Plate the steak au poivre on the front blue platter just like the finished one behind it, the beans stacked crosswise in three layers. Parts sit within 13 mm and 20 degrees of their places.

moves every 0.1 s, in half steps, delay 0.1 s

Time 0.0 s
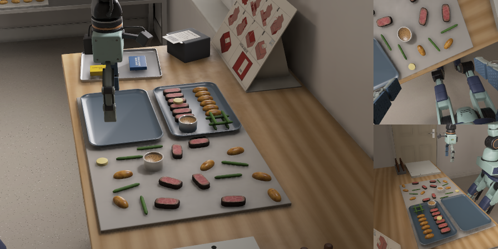C530 R458664550500600499506499400138e384553531

hold
B505500501
B519501503
B534502506
B543503508
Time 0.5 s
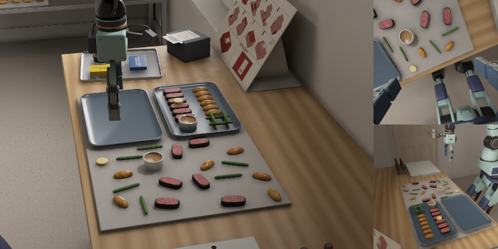C530 R465664552500600499507499400138e391553532

B542502508
B530501506
B513501503
hold
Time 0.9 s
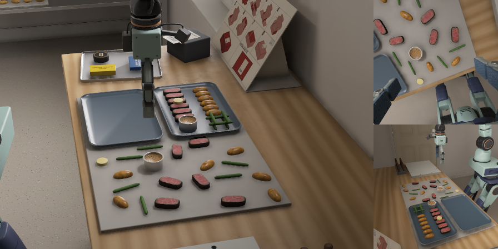C530 R479664555499600499509499400138e404553534

hold
hold
hold
hold
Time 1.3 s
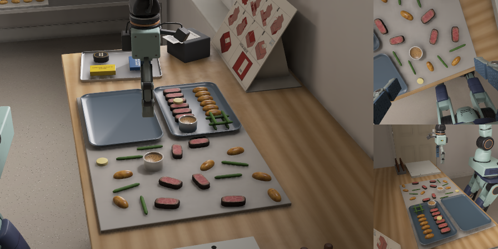C530 R478664555500600499509499400138e403553534

R518512503500500500460
R539526507502498499460
R562542510500496500460
R574550510500496500460
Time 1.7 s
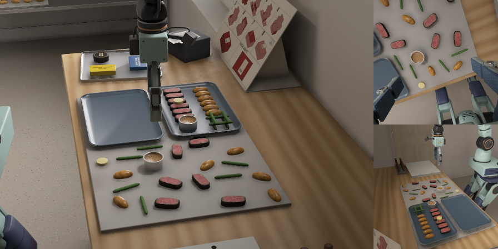C530 R487670557500600499510500401111e413556535

R582558513500496500460
R588560514502496499460
R589560516500494497460
R588560514500494497460
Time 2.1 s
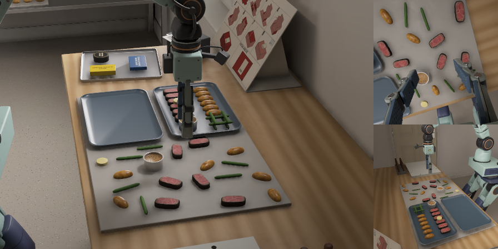C530 R504681560499600500513500401060e432567538

R585564514500494497464
R582568513
R568576512500496497500
R554584510500494497500
